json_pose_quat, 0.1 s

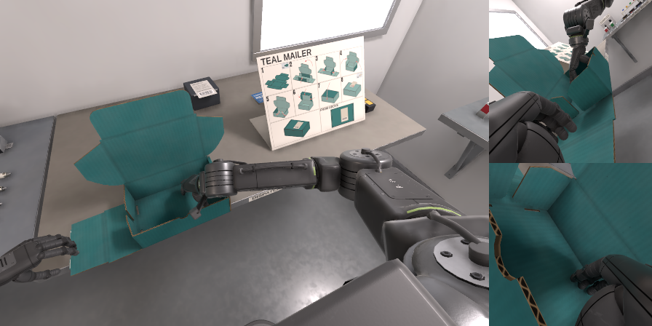R 490 -45 13, 3 1 -100, 89 46 4, 81, tips 13 -11 102, 18 89 104, 3 90 105, -11 90 103, -23 88 86. L 436 271 44, 16 -41 -90, -33 84 -44, 43, tips 12 -12 104, 18 -68 106, 3 -67 105, -11 -68 102, -23 -69 92. Base. Camera 120 -30 570, 60 -27 -75, -41 -91 0
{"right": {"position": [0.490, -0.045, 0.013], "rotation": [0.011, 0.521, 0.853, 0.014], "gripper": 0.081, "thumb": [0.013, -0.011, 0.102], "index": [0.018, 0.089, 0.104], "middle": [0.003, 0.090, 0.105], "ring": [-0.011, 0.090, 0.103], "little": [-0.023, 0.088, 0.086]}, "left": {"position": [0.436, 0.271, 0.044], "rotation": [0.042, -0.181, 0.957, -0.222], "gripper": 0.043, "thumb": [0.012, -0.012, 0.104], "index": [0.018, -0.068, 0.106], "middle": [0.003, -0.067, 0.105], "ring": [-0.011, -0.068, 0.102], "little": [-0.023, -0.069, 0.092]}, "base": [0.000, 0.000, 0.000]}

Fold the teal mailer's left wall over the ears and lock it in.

{"right": {"position": [0.489, -0.046, 0.002], "rotation": [0.005, 0.525, 0.851, 0.008], "gripper": 0.073, "thumb": [0.017, -0.006, 0.103], "index": [0.018, 0.089, 0.105], "middle": [0.002, 0.083, 0.107], "little": [-0.023, 0.087, 0.086]}, "left": {"position": [0.442, 0.263, 0.013], "rotation": [0.044, -0.185, 0.954, -0.231], "gripper": 0.048, "thumb": [0.012, -0.009, 0.104], "index": [0.018, -0.070, 0.106], "middle": [0.003, -0.070, 0.105], "ring": [-0.010, -0.071, 0.102], "little": [-0.023, -0.072, 0.092]}}
